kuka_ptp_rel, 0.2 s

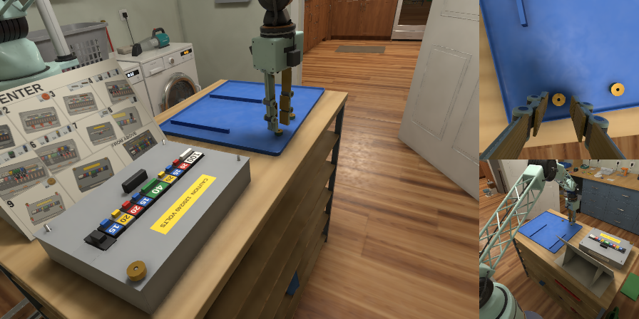R joints -13 60 68 0 51 28, 989 221 935, 0 0 -100, 26 97 0, 44. Torso joints 220. Base. Camera 1305 -487 1312, -46 69 -55, 86 51 -9

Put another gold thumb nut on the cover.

PTP_REL {A1 0.04, A2 0.54, A3 -0.14, A4 0.00, A5 -0.39, A6 -0.04}
